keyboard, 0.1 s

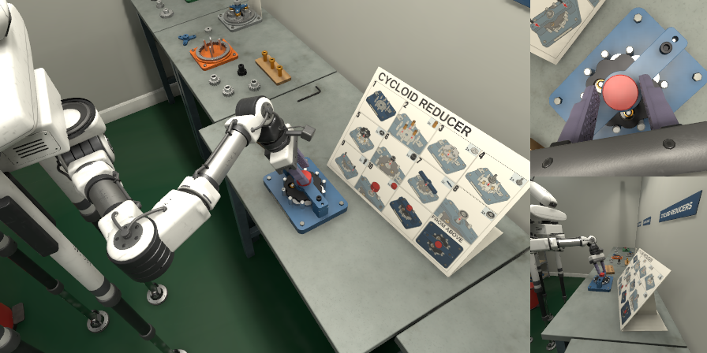R 32 748 618, 45 89 -4, -8 0 -100, 44. Base. Camera 846, -7 77 63, 100 9 0

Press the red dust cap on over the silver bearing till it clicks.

> a4 r17 z26
